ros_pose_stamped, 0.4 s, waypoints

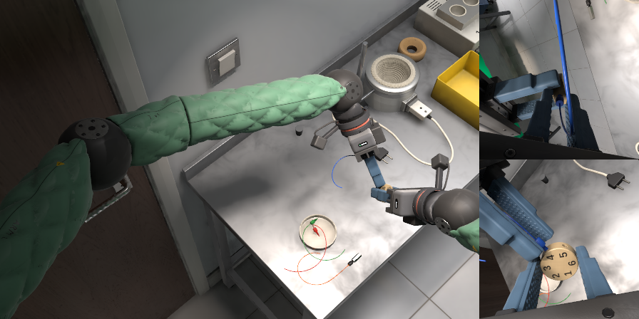R 710 -398 186, 55 45 -70, 28 -89 -36, 39. L 733 -379 208, -53 -44 -72, 80 2 -60, 16. Camera 158 -187 1190, 52 9 -85, 8 -100 -6
right_pose: {position: {x: 0.7104, y: -0.3985, z: 0.1862}, orientation: {x: -0.918, y: -0.074, z: -0.320, w: 0.221}}
right_gripper: {position: 0.0393}
left_pose: {position: {x: 0.7325, y: -0.3793, z: 0.2079}, orientation: {x: -0.599, y: -0.709, z: 0.365, w: 0.067}}
left_gripper: {position: 0.0164}

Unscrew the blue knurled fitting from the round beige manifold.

right_pose: {position: {x: 0.7102, y: -0.3987, z: 0.1863}, orientation: {x: -0.918, y: -0.074, z: -0.320, w: 0.221}}
right_gripper: {position: 0.0292}
left_pose: {position: {x: 0.7327, y: -0.3789, z: 0.2080}, orientation: {x: -0.853, y: -0.365, z: 0.359, w: -0.103}}
